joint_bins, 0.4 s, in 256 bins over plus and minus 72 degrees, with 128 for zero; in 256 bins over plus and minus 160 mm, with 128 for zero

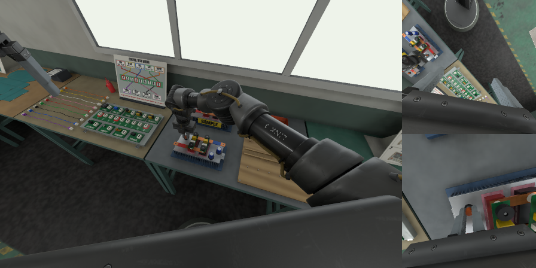R joints 84 -16 -124 39 -63 20 -2, 602 10 903, 0 0 -100, -43 -90 0, 14. L joints 160 37 -130 114 -81 51 164, 400 321 1362, 0 0 -100, -22 98 0, 110. Torso joints 842. Base. Camera 125 -10 1530, 61 -8 -79, -14 -99 0

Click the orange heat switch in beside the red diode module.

125 125 124 121 130 132 126 1 127 127 128 127 128 128 127 255 128 128 128 128
